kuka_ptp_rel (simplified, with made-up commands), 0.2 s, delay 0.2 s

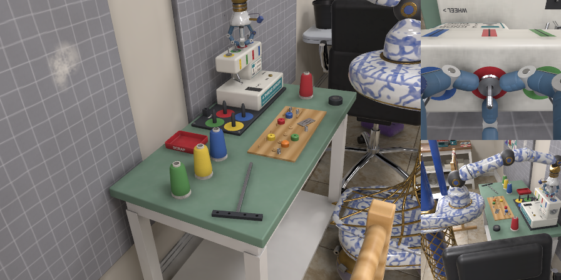R joints 3 64 5 41 -4 76 -61, 700 -14 963, 0 1 -100, 49 87 1, 25, tips 0 -23 132, 17 9 132, -18 9 132. Torso joints 585. Base. Camera -97 1457 1470, 49 -71 -50, -85 -52 -10

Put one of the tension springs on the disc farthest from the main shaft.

PTP_REL {A1 -0.18, A2 -1.52, A3 0.09, A4 -2.10, A5 0.03, A6 3.63, A7 0.10}
GRIP(32.6)
SET_index({index_x 0.5, index_y 0.8, index_z 1.0})
SET_middle({middle_x -0.5, middle_y 1.2, middle_z 1.0})
